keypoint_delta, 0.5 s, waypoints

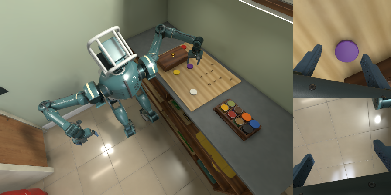R -499 914 225, -1 100 0, 86 1 51, 110. L 322 868 849, 1 100 -1, -97 1 26, 72. Base. Camera 947, -8 86 51, 100 10 0

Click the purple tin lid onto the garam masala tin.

R500500499501500501501500501 L500500499501500501501500500 B481500500
